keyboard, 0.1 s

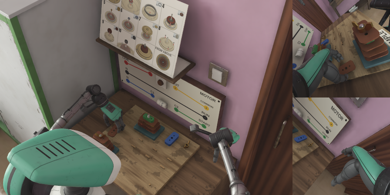R 250 1112 789, 0 100 0, 48 0 88, 96, tips 15 -12 123, 21 106 124, 4 106 125, -13 107 122, -28 104 102. L -205 1334 1086, 0 100 0, -85 0 52, 52, tips 15 -13 125, 24 -80 125, 7 -81 126, -10 -41 66, -21 -39 60. Base. Camera 1385, -2 72 69, 100 3 0

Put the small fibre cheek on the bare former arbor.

L> f5 x10
